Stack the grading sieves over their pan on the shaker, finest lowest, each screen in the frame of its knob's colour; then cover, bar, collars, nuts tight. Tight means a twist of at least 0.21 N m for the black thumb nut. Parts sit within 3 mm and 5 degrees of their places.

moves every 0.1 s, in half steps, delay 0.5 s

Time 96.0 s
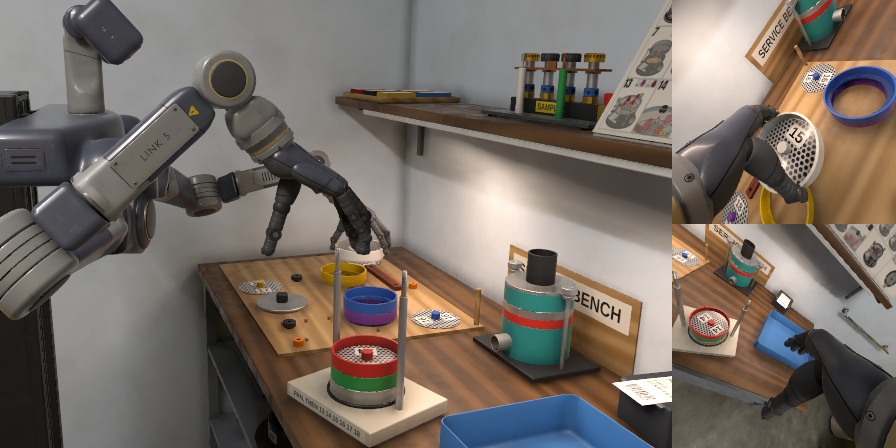C514 R493558463500600500597500524096t515488623i521606624m504606625r487607622l472604602e414554426 L517613658500600500403500523096t515519619i522386619m504387622r487389619l472394601e416584669

L511456400500506500500t499473505i498521506m501512502r501507502e547472475
L510456401e547468472
L507456401e547466469
L504458401e549464465
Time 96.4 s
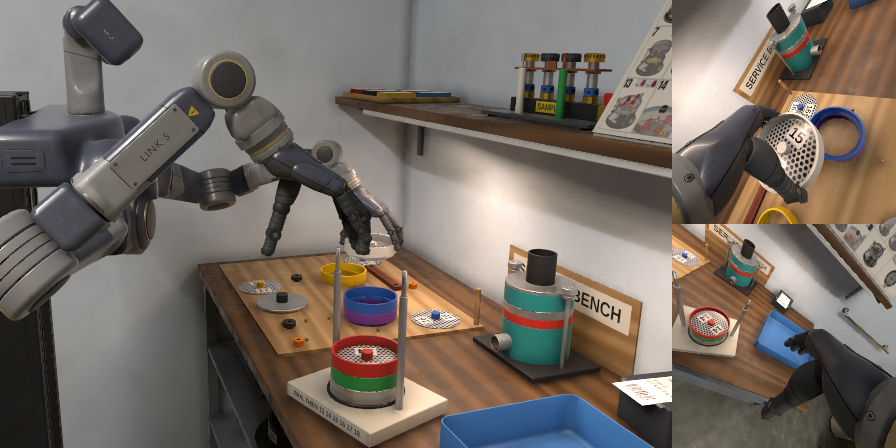C514 R493558463500600500597500524096t515488623i521606624m504606625r487607622l472604602e414554426 L522604636500600500406500533096t515519619i522386620m504387622r487389620l472394601e425579666

L501458401499498498500t498474505r501508503e546464462
L500456399499496498500
L496456400499494498500
L494458401498490501500t497475505r502510503
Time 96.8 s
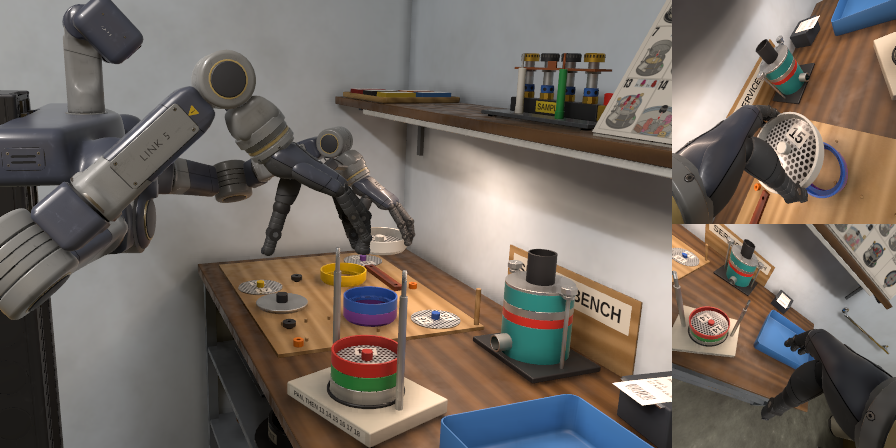C514 R493558463500600500597500524096t515488623i521606624m504606625r487607622l472604602e414554426 L525594611500600501407500536096t515518620i522386619m504387622r487389620l472394601e439571659

L491456401500488500500e545454435
L488456401500488500500e541452430
L487456402499486498500e536456427
L485458403499482498500e532460419
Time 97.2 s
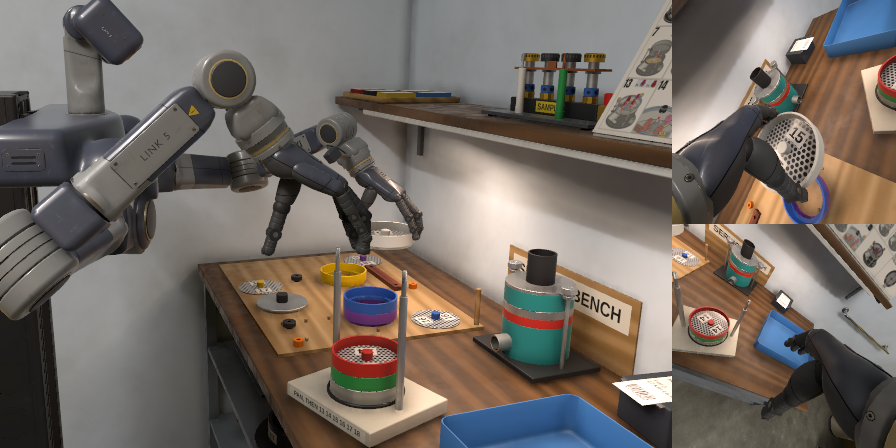C514 R493558463500600500597500524096t515488623i521606624m504606625r487607622l472604602e414554426 L526586591500600500406500534096t515518620i522386619m504387622r487389620l472394601e447565652

L481458402500480500500r502511503e526454412
L478460401500478500500
L477464400500476500500
L476472401499474498500
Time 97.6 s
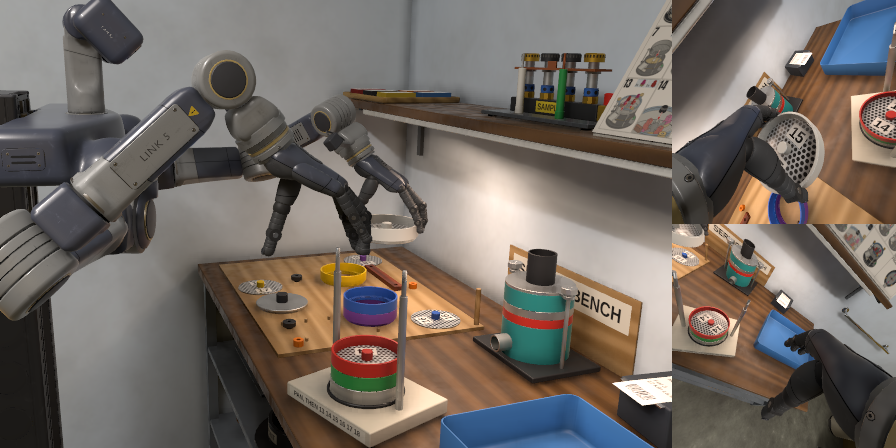C514 R493558463500600500597500524096t515488623i521606624m504606625r487607622l472604602e414554426 L524575566500600500403500524096t515519620i522386620m504387622r487390620l472394601e458553634

L472494406500474497500
L474518418502476499500
L481554443500484500500t496476505e500518438
L488586466500490500500e504536473
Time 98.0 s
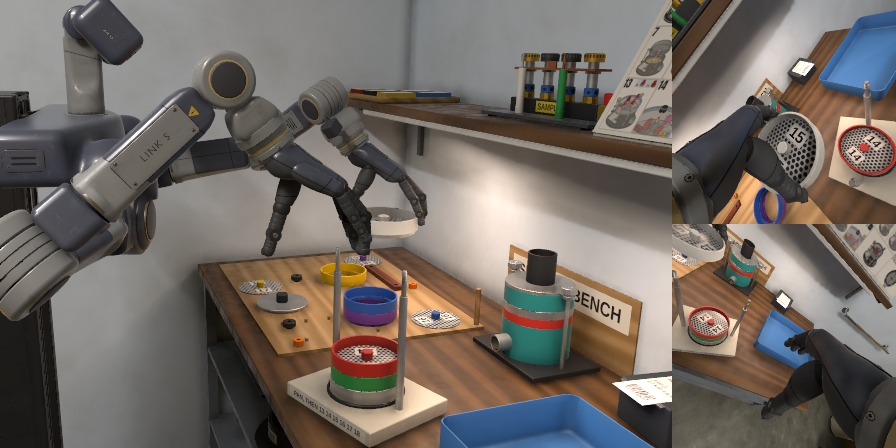C514 R493558463500600500597500524096t515488623i521606624m504606625r487607622l472604602e414554426 L521568546500600500400500510096t515519620i522386620m504387622r487390620l472394601e463546619

L492602484499494498500e508550491
L492606491499496498500e507554496
L494606492500496500500e503550500
L494600492
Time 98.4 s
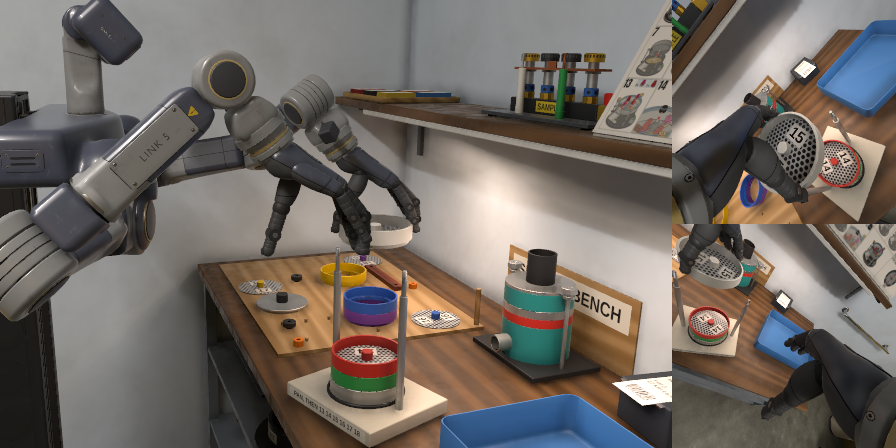C514 R493558463500600500597500524096t515488623i521606624m504606625r487607622l472604602e414554426 L516572525500600501401500490096t515519619i522386620m504387622r487390620l472394601e463544594

L495580494
L496554498
L497528503
hold
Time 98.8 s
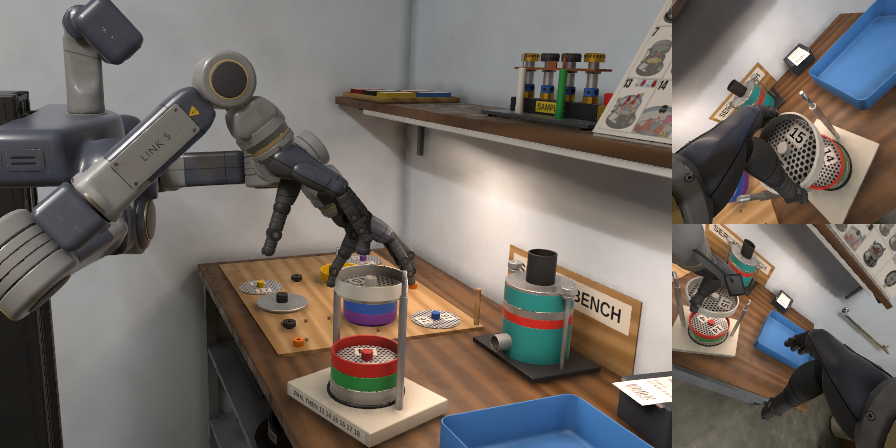C514 R493558463500600500597500524096t515488623i521606624m504606625r487607622l472604602e414554426 L515592522501600500401501486096t515519619i522386620m504387622r487390621l472394601e465552593

hold
L498496501498498501500
hold
Lt496477505i498521506r502512503
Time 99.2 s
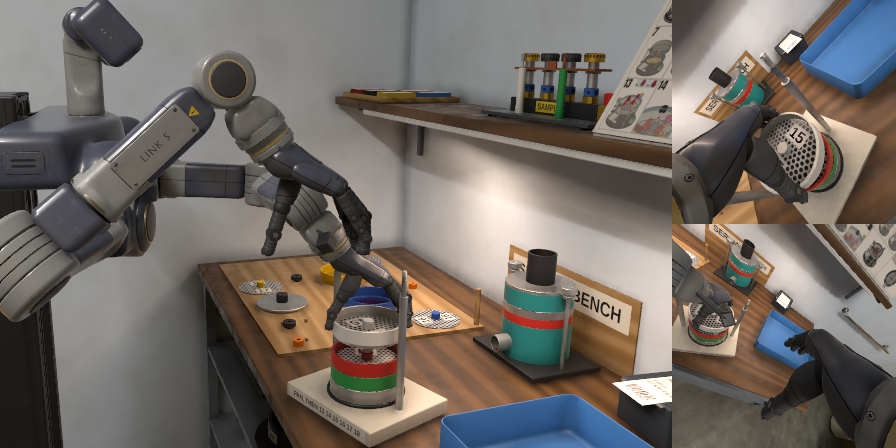C514 R493558463500600500597500524096t515488623i521606624m504606625r487607622l472604602e415554426 L514609520500600501401500485096t515519619i522386620m504387622r487390621l472394601e465562592

hold
hold
hold
hold
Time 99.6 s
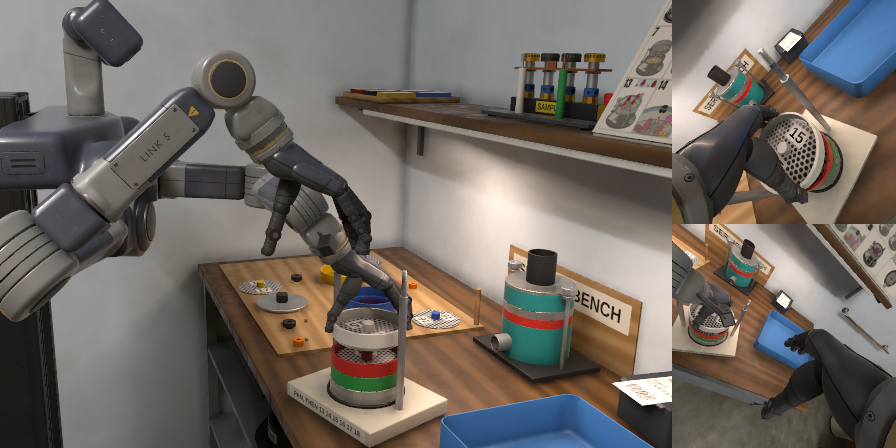C514 R493558463500600500597500524096t515488623i521606624m504606625r487607622l472604602e415554426 L515609521500600500401500484096t515519619i522386620m504387622r487390621l472394601e465562592

L495498504
hold
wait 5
L497504503504500499500
L497508503509500498500
